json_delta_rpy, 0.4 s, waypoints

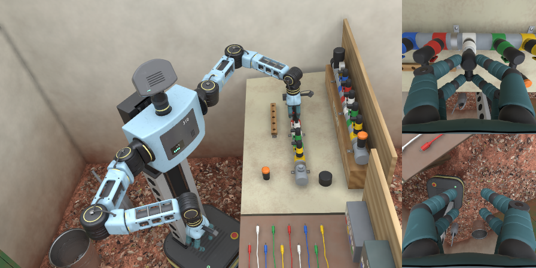R 406 -251 216, 0 0 -100, 12 -99 0, 35, tips 18 -25 131, 19 26 131, -19 25 131, -19 -25 131. L 315 533 190, 0 0 -100, 57 -82 0, 18, tips 19 16 130, 19 -18 130, -19 -12 130, -19 12 130. Base. Camera 1041 -617 1380, -59 46 -67, 73 65 -20

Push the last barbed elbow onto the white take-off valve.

{"right": {"position": {"x": 0.6, "y": -0.2, "z": -0.7}, "rotation": {"roll": -0.2, "pitch": 0.1, "yaw": 0.0}, "thumb": {"thumb_x": 0.9, "thumb_y": 0.1, "thumb_z": 0.3}, "index": {"index_x": 0.0, "index_y": 0.4, "index_z": 0.0}, "middle": {"middle_x": 0.0, "middle_y": -0.4, "middle_z": 0.0}, "ring": {"ring_x": 0.0, "ring_y": -0.7, "ring_z": -0.1}}, "left": {"position": {"x": -0.2, "y": -2.8, "z": -10.0}, "rotation": {"roll": 2.8, "pitch": -3.1, "yaw": -2.1}, "grip": 0.03, "thumb": {"thumb_x": -0.1, "thumb_y": -9.4, "thumb_z": -3.3}, "index": {"index_x": 0.0, "index_y": 16.2, "index_z": -6.1}, "middle": {"middle_x": 0.0, "middle_y": 15.1, "middle_z": -7.0}, "ring": {"ring_x": 0.0, "ring_y": -15.5, "ring_z": -6.5}}, "base": {"forward": 0.0, "left": -0.1, "turn_left": 0.0}}
